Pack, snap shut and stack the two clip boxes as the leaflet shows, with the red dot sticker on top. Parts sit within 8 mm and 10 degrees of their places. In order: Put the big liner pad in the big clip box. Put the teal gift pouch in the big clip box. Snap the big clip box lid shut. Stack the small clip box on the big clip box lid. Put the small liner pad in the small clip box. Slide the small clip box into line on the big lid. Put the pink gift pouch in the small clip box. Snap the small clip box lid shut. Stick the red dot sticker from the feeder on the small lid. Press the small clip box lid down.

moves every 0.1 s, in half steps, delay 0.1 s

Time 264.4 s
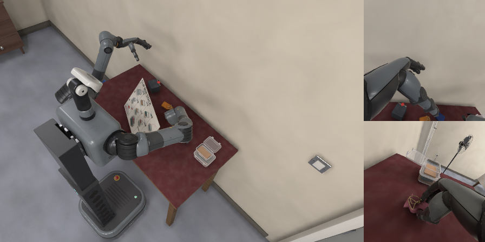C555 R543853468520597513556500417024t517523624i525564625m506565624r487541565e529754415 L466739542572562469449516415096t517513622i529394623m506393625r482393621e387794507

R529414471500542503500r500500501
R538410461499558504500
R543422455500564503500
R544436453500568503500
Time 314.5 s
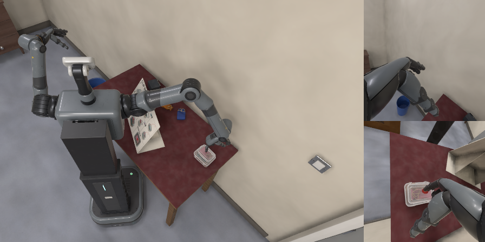C555 R586829437543590502410543497070t517487622i529605624m506544575r487540567e532707445 L351739558572562532528516406096t517513622i529394623m506393625r482393621e324794475

R498494499499500484500
R500496497500500483500
R500500497501500488500
R500502500500500493500
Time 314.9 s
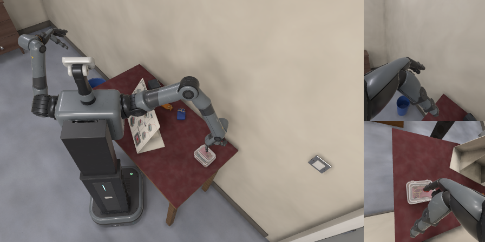C555 R586828436553585502415553497070t517487622i529605624m506544575r487540567e529704444 L351739558572562532528516406096t517513622i529394623m506393625r482393621e324794475

R500506500
R498508499
R497508498
R496506499
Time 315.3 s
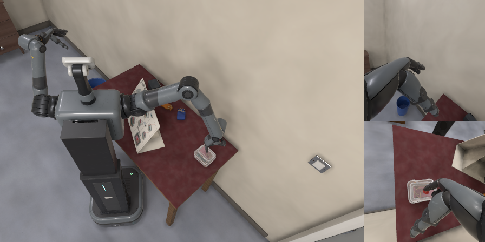C555 R586829436554584502416554497070t517487622i529605624m506544575r487540567e529704443 L351739558572562532528516405096t517513622i529394623m506393625r482393621e324794475

R497504500
hold
hold
hold
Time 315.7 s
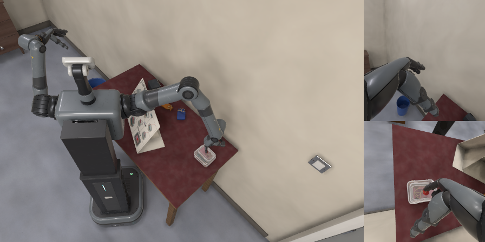C555 R586830436554584502416554497070t517487622i529605624m506544575r487540567e530704444 L351739558572562532528516406096t517513622i529394623m506393625r482393621e324794475

R501502498
hold
R500504497
R500506497
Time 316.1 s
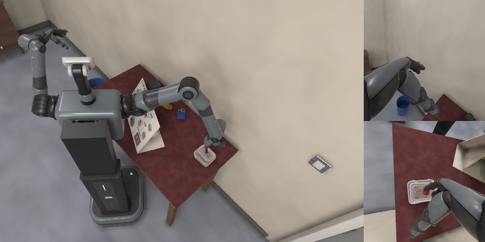C555 R586830436554584502416554497070t517487622i529605624m506544575r487540567e530705444 L351739558572562532528516406096t517513622i529394623m506393625r482393621e324794475

R500506500
R500506500
R498506499
R497504500
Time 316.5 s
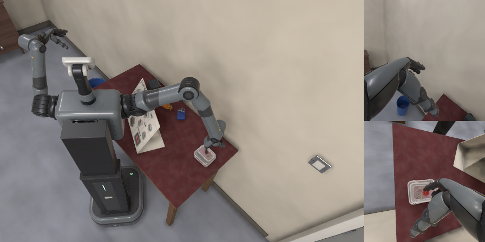C555 R586832436554584502416554497070t517487622i529605624m506544575r487540567e530706444 L351739558572562532528516405096t517513622i529394623m506393625r482393621e324794475

hold
R500500500
hold
hold
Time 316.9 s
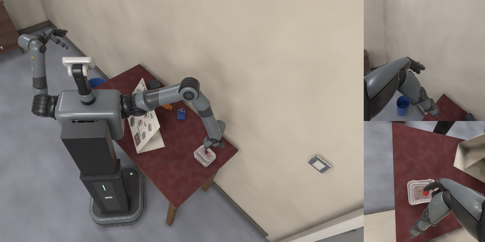C555 R586832436554584502416554497070t517487622i529605624m506544575r487540567e531706444 L351739558572562532528516406096t517513622i529394623m506393625r482393621e324794475

hold
R500502500
R500504500
R500504500
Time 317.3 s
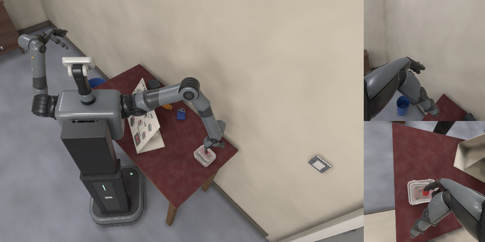C555 R586832436554584502416554497070t517487622i529605624m506544575r487540567e531706444 L351739558572562532528516406096t517513622i529394623m506393625r482393621e324794475

R500504500
R500504500
hold
hold
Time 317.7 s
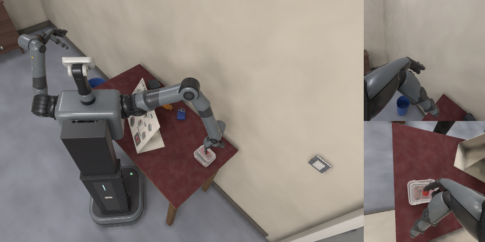C555 R585833436554584502416554497070t517487622i529605624m506544575r487540567e531707444 L351739558572562532528516406096t517513622i529394623m506393625r482393621e324794475

hold
R500504500
R500504500501500498500i500501499
R497504500
R497504500
Ri500501499
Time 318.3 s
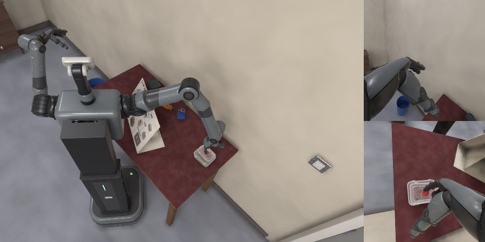C555 R585833436554584502416554497069t517487622i529603624m506544575r487540567e531706444 L350739558572562532528516406096t517513622i529394623m506393625r482393621e324794475

R499504502i500501500
Ri500499501
Ri499497501
Ri499497501
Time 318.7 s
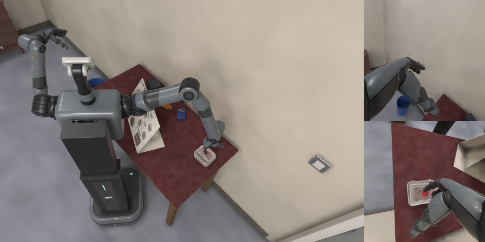C555 R585833436554584502416554497069t517487622i529602624m506544575r487540567e531706444 L351739558572562532528516405096t517513622i529394623m506393625r482393621e324794475

Ri499496501
hold
R502502501i499497501
R500498500
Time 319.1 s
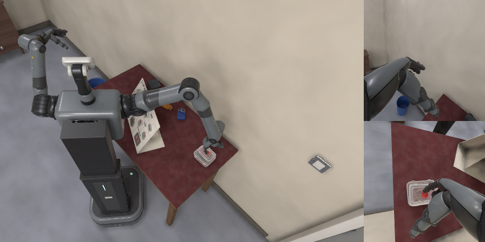C555 R584833436554584502416554497067t517487622i528598625m506544575r487540567e531706444 L351739558572562532528516405096t517513622i529394623m506393625r482393621e324794475

R500494500
R501492498i500499500
R500488500
R500482500i500502499
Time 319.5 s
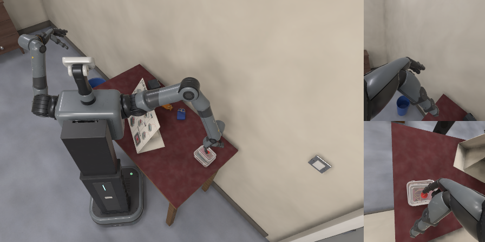C555 R585832436554584502416554497066t517487622i528596626m506544575r487540567e530705443 L351739558572562532528516406096t517513622i529394623m506393625r482393621e324794475

R500478500i501507498
R500476500i501508498
R498480499
R498488499i500503500
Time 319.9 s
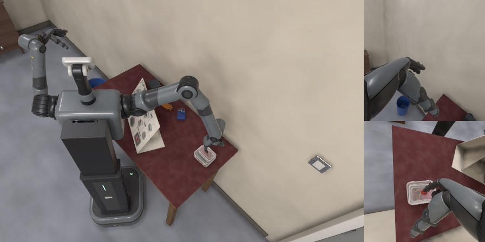C555 R585827436555584502416555497069t517487622i529603624m506544575r487540567e528702443 L351739558572562532528516406096t517513622i529394623m506393625r482393621e324794475

hold
hold
hold
hold
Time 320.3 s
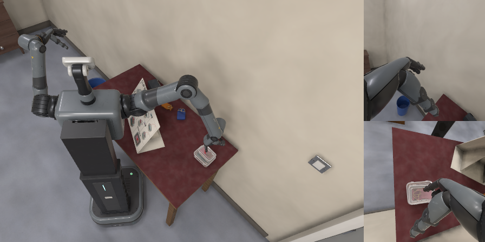C555 R584826436554584502416555497069t517487622i529603624m506544575r487540567e528701443 L351739558572562532528516406096t517513622i529394623m506393625r482393621e324794475

hold
Ri500500501
Rt500504501i499496500
R498498499i499495500
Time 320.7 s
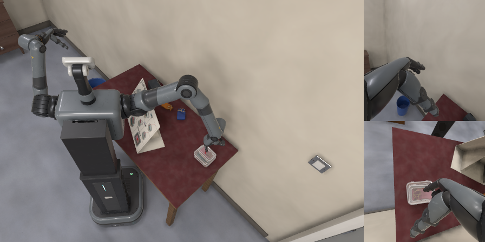C555 R584826436555584502416555497069t517487622i529602625m506544575r487540567e528701443 L351739558572562532528516406096t517513622i529394623m506393625r482393621e324794475

R497498500i499494500
R497498500500500503500t500507501i499494500
R497502500499500504500t500508501i499494501
R500504500500500507500i499494499
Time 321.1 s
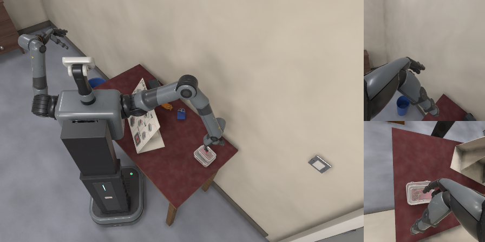C555 R584826436553584502416554497057t517495624i528594625m506544575r487540567e528701443 L351739558572562532528516406096t517513622i529394623m506393625r482393621e324794475

R500506500500500510500t500504500i500495497
R500506500500500510500t500504500i500495495
R502508501499500512500t500504499i500495493
R502510501499500512500t500504497i500496493
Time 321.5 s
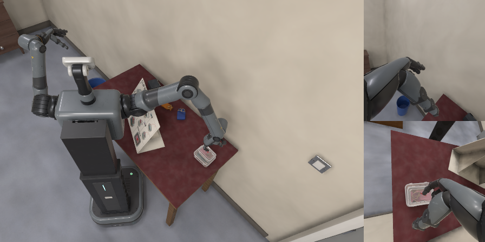C555 R584827436548588502412548497047t517501624i527586621m506544575r487540567e530704444 L351739558572562532528516405096t517513622i529394623m506393625r482393621e324794475

R500512500499500514500t500504494i500496493
R500510500499500514500t500504493i500496493
R502510501499500514500t500504493i500495494
R502512501500500517500t500505493i500495496
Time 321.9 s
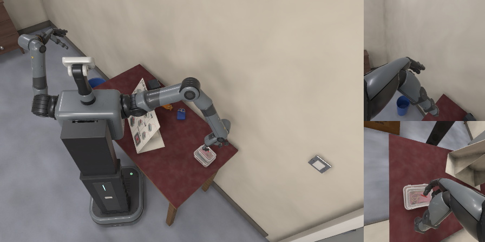C555 R584830436539592502408539496038t517507618i527580612m506544575r487540567e532708446 L351739558572562532528516405096t517513622i529394623m506393625r482393621e324794475

R500512500500500517500t500505493i500495499
R500510500500500517500t500505494i500495500
R500510503500500517500t500505496i500495500
R499510502500500517500t500505498i500495500
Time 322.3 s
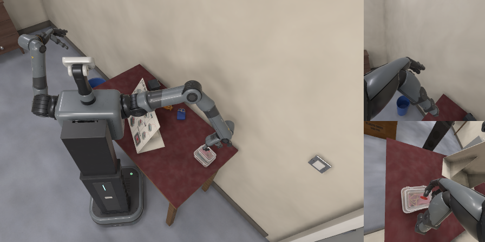C555 R583832437525597502403525497027t517514609i526573609m506544575r487540567e536717448 L351739558572562532528516405096t517513622i529394623m506393625r482393621e324794475

R499510502498500516500t500504499i500495500
R499508502498500516500t500505500i500495500
R497506500498500516500t500504500i500495500
R496504499498500516500t500504500i500495500
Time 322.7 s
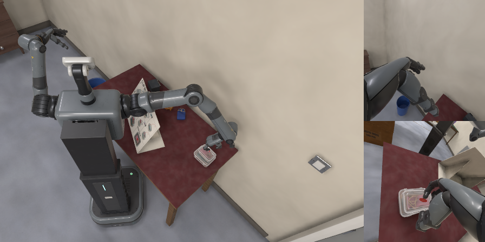C555 R582834437513599501401513496019t518520608i526567609m506544575r487540567e538724450 L351739558572562532528516405096t517513622i529394623m506393625r482393621e324794475

R497504500499500514500t500504500i500495500
R497504500501500513500t500504500i500495500
R496504502501500513500t500504500i500495500
R494504501500500510500t500504500i500495500
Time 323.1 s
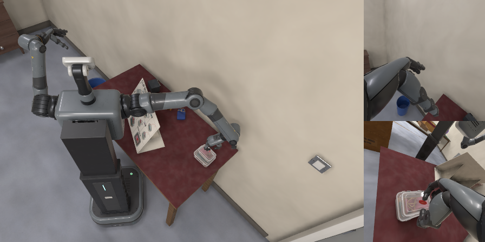C555 R581835437502600500400502496010t518525608i525561609m506544575r487540567e540731450 L351739558572562532528516405096t517513622i529394623m506393625r482393621e324794475

R496506499498500509500t500504500
R496504499500500507500t500504500
R496504499t500504500
R496502499500500503500t500504500
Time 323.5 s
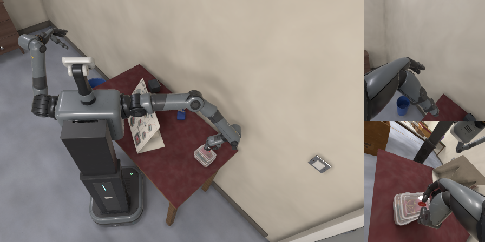C555 R580836437496600500400496496003t518530608i525556609m506544575r487540567e540734450 L351739558572562532528516405096t517513622i529394623m506393625r482393621e324794475

R493502500t500505500
R494502501t500505500
R494502501t500502499i500498499m500500499r500500499
R494502498t500501500i500499500m500501500
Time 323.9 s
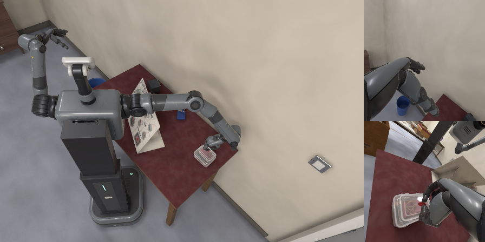C555 R579837437495600500400495496000t518535608i525556609m506544575r487540567e540734450 L351739558572562532528516406096t517513622i529394623m506393625r482393621e324794475

R496502499t500501499i500498499
Rt499501500i500501501m500500501
hold
hold
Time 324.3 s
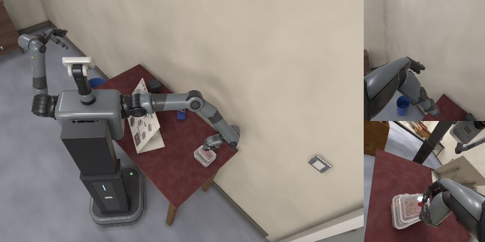C555 R578837437495600500400495496000t517536607i525555609m506544575r487540566e540734450 L351739558572562532528516406096t517513622i529394623m506393625r482393621e324794475

hold
hold
hold
hold
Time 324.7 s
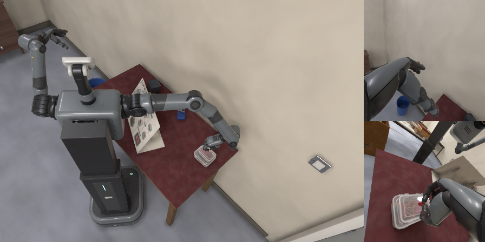C555 R578837437495600500400495496000t517536607i525556609m506544575r487540566e540734450 L351739558572562532528516406096t517513622i529394623m506393625r482393621e324794475

hold
hold
hold
hold
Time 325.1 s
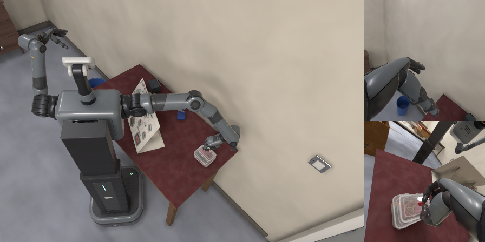C555 R578837437495600500400495496000t517536607i525556609m506544575r487540566e540734450 L351739558572562532528516406096t517513622i529394623m506393625r482393621e324794475

hold
hold
hold
hold
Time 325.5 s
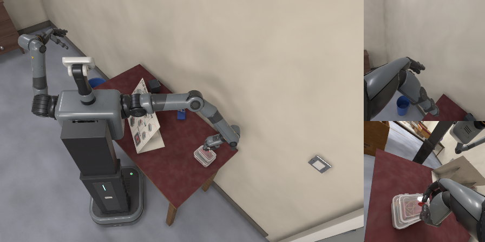C555 R578837437495600500400495496000t517536607i525556609m506544575r487540566e540734450 L351739558572562532528516406096t517513622i529394623m506393625r482393621e324794475

hold
hold
hold
hold
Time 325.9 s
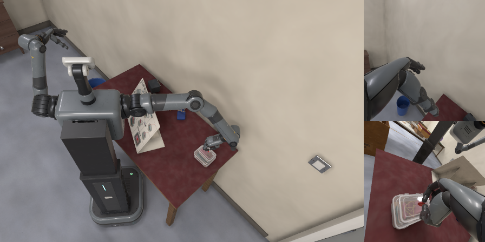C555 R578837437495600500400495496000t517536607i525556609m506544575r487540566e540734450 L351739558572562532528516406096t517513622i529394623m506393625r482393621e324794475

R507502500
R512504501
R512504501
R509504502
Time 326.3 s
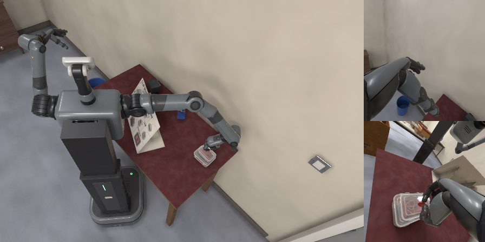C555 R580838437495600500400495496000t517536607i525556609m506544575r487540566e541736450 L351739558572562532528516405096t517513622i529394623m506393625r482393621e324794475

R502506501
R496508499
R492506497
R490504497
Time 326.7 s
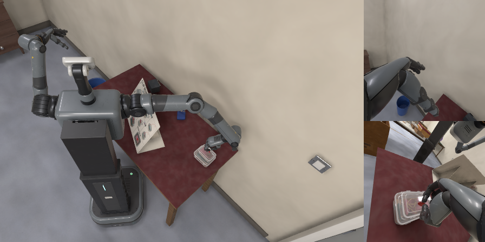C555 R580839437495600500400495496000t517536607i525556609m506544575r487540566e541737450 L351739558572562532528516405096t517513622i529394623m506393625r482393621e324794475

R488504496
R486506495
R488508496
R490506497
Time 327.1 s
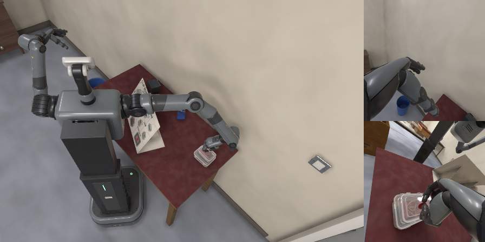C555 R577840436495600500400495496000t517536607i525556609m506544575r487540566e541735450 L351739558572562532528516406096t517513622i529394623m506393625r482393621e324794475

R493504500
hold
R498500499
hold
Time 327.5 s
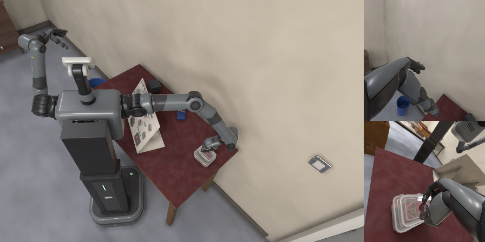C555 R576841436495600500400495496000t517536607i525556609m506544575r487540566e540735450 L351739558572562532528516406096t517513622i529394623m506393625r482393621e324794475

hold
hold
hold
hold
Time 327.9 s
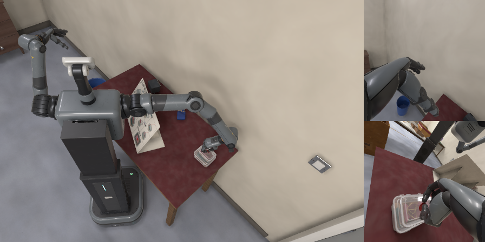C555 R576841436495600500400495496000t517536607i525556609m506544575r487540566e540735450 L351739558572562532528516406096t517513622i529394623m506393625r482393621e324794475

hold
hold
hold
hold
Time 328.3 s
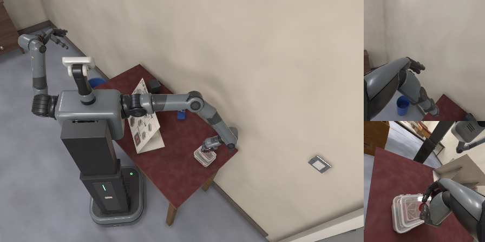C555 R576841436495600500400495496000t517536607i525556609m506544575r487540566e540735450 L351739558572562532528516406096t517513622i529394623m506393625r482393621e324794475

hold
hold
hold
hold
